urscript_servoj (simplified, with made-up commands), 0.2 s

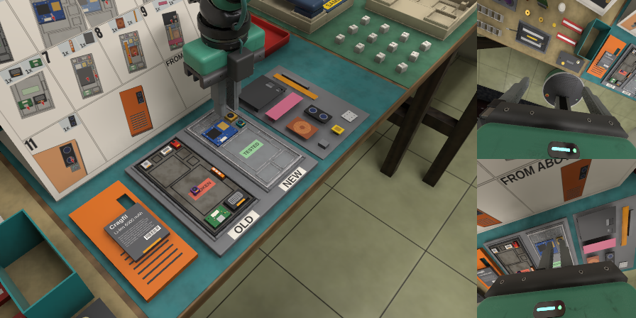R joints 91 54 -96 110 -91 85 -103, 549 -266 50, -1 0 -100, -35 -94 0, 14. L joints 103 45 -81 113 -74 103 -109, 499 183 234, 0 0 -100, 0 -100 0, 110. Torso joints 530. Camera 306 128 467, 31 -56 -77, -87 -49 1
right: servoj([1.5883, 0.9359, -1.6678, 1.9120, -1.5862, 1.4895, -1.8035])
right: rq_move(223)
left: servoj([1.7915, 0.7798, -1.4082, 1.9777, -1.2972, 1.7960, -1.8999])
left: rq_move(0)
set_torso([0.530])

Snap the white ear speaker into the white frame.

right: servoj([1.5792, 0.8865, -1.6579, 1.8848, -1.5870, 1.4912, -1.5368])
